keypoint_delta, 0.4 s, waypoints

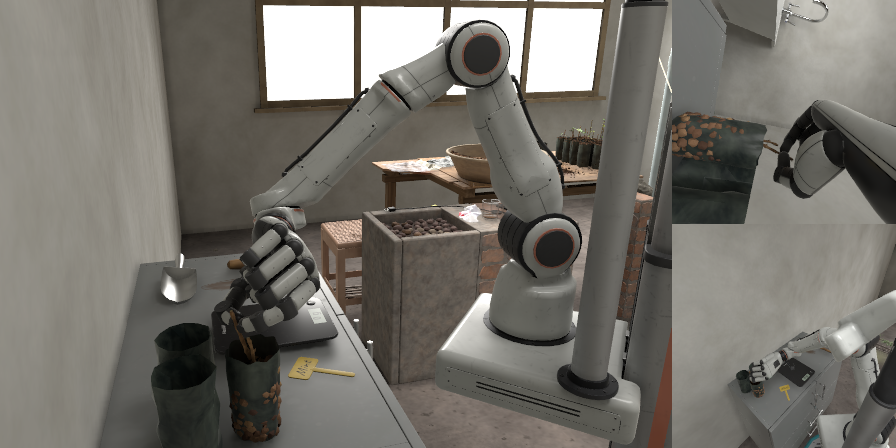R -131 326 597, -53 31 -79, 75 -25 -61, 0, tips 24 55 154, 27 74 157, 9 65 89, -15 61 79, -31 59 72. Camera 1297, 0 30 95, 100 1 0

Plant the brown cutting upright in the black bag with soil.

R500522500496502504503500498t500503499i500497498m500499501r500500500l501500500
